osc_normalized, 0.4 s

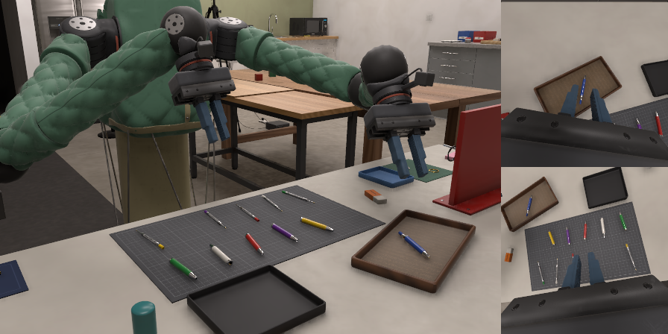R 856 -115 181, 47 11 -87, 17 -98 -4, 15. L 1062 163 131, 62 -16 -77, -25 -97 -1, 24. Camera 1623 -421 382, -86 42 -31, 44 90 -1

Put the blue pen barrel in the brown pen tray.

done
